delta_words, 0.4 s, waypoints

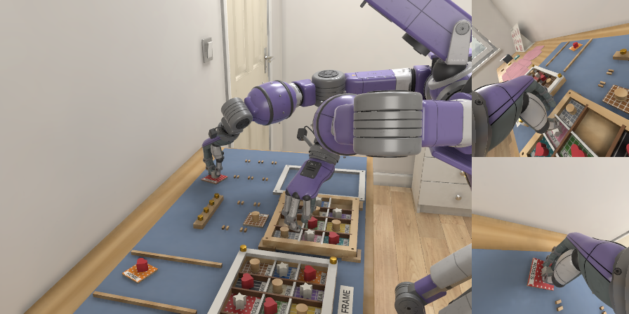R -87 495 1153, 0 100 0, -61 0 79, 10, tips 15 31 125, 24 56 126, 6 56 126, -10 40 66. L 117 462 778, -3 100 -1, 65 3 76, 24, tips 15 -27 124, 24 -66 125, 7 -66 125, -10 -40 61. Base. Camera 531, -2 37 93, 100 5 0

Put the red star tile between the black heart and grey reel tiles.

R up 6 near 1 close 10t501515496i499492497m500495497r500500497 L left 108 up 1 near 25 cw 15 tipright 1 open 1t500500500i500500500m500499500r500500504 B500500500
